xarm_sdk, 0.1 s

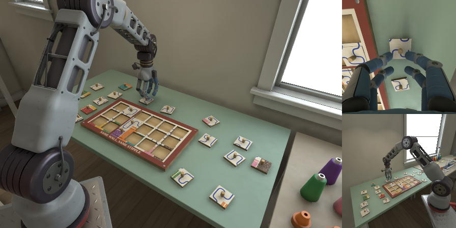R 762 -419 55, -1 1 -100, 52 -85 -1, 24, tips 18 -20 146, 18 20 146, -18 20 146, -18 -20 147. Base. Camera -123 -160 604, 74 -32 -59, -39 -92 1
arm.set_servo_cartesian([762.0, -418.9, 54.5, -179.5, 0.2, 31.4])
arm.set_gripper_position(163)
arm.move_thumb(18.3, -19.9, 146.2)
arm.move_index(18.4, 20.4, 146.2)
arm.move_middle(-18.4, 19.8, 146.4)
arm.move_ring(-18.4, -20.0, 146.6)
base.move(0.0, 0.0, 0.0)

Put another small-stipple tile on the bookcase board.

arm.set_servo_cartesian([763.6, -420.9, 50.7, -179.7, 0.2, 31.4])
arm.set_gripper_position(161)
arm.move_thumb(18.3, -20.2, 146.2)
arm.move_middle(-18.4, 19.6, 146.3)
arm.move_ring(-18.4, -20.3, 146.7)
base.move(0.1, 0.1, 0.0)
